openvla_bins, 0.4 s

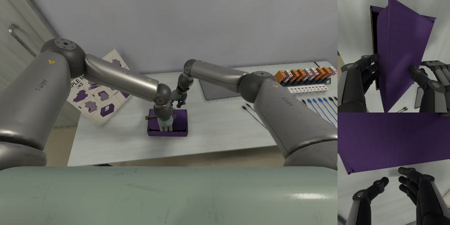R 41 -50 864, -19 48 85, -98 -11 -16, 21, tips 0 -21 145, 23 19 147, 0 19 147, -23 19 147. L -10 52 748, 6 27 96, 1 -96 27, 65, tips 0 42 145, 23 -40 147, 0 -40 147, -23 -40 147. Base. Head 0 60. Camera 800, 0 -50 -87

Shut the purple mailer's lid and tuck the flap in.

128 128 128 128 128 128 44 128 128 128 128 128 128 128 128 128 128 128 128 128 137 131 113 127 129 130 128 131 128 128 125 128 128 126 128 128 126 128 128 128 128 128 128
